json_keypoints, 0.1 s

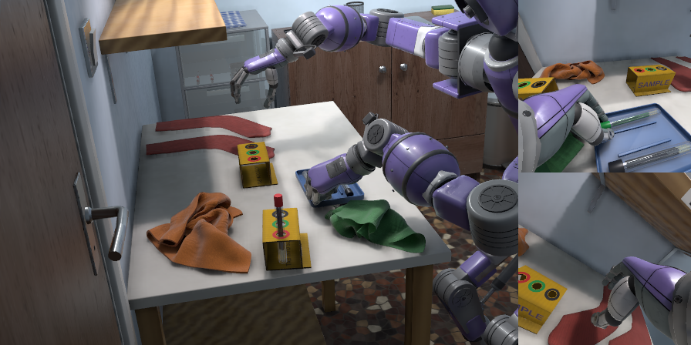R 529 -430 930, 26 -8 -96, 92 -28 28, 57, tips 15 11 124, 21 83 125, 4 83 125, -12 83 122. L 491 -116 799, -7 -53 -85, -99 14 0, 7, tips 16 -31 124, 15 -63 126, 6 -44 74, -10 -40 66. Base. Camera 972 993 1432, -27 -86 -43, -94 33 -8
{"right": {"points": [497.7, -420.4, 1045.5, 493.9, -419.2, 919.4, 565.0, -440.9, 940.9], "thumb": [15.1, 10.7, 124.1], "index": [20.8, 82.9, 125.4], "middle": [4.1, 83.2, 125.1], "ring": [-12.4, 83.4, 121.7]}, "left": {"points": [499.6, -53.0, 900.6, 477.8, -114.1, 798.7, 504.5, -117.9, 798.8], "thumb": [16.3, -31.2, 124.2], "index": [15.3, -62.8, 125.5], "middle": [6.4, -43.6, 74.1], "ring": [-9.8, -40.0, 66.1]}, "base": [0.0, 0.0, 0.000]}

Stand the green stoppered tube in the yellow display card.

{"right": {"points": [497.9, -420.5, 1045.3, 494.0, -419.3, 919.3, 565.3, -441.0, 940.7], "thumb": [15.4, 10.2, 124.1], "index": [20.8, 83.3, 125.2], "middle": [4.0, 83.6, 124.9], "ring": [-12.2, 83.9, 121.7]}, "left": {"points": [499.6, -53.5, 898.5, 479.3, -114.5, 796.5, 502.7, -117.9, 796.6], "thumb": [14.8, -34.2, 124.2], "index": [15.8, -58.8, 125.5], "middle": [6.3, -43.5, 74.0], "ring": [-9.8, -40.0, 66.2]}}
